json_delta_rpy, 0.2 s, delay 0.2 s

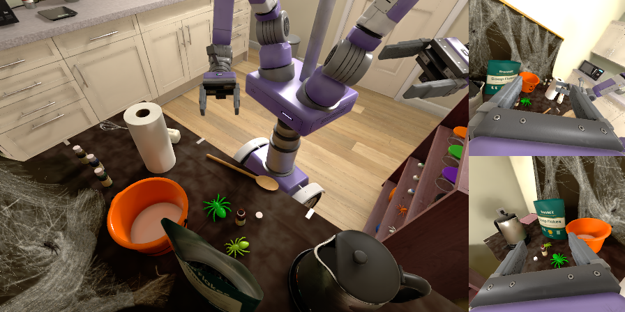R 455 97 275, 54 81 -21, 83 -56 -3, 83. L 219 380 442, 89 -45 -7, -42 -87 25, 94. Camera 710 524 646, -38 -53 -75, -82 57 1

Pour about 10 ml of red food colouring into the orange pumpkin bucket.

{"right": {"position": {"x": 1.7, "y": 28.4, "z": -40.7}, "rotation": {"roll": -2.0, "pitch": 0.4, "yaw": 0.1}, "grip": 0.62}}
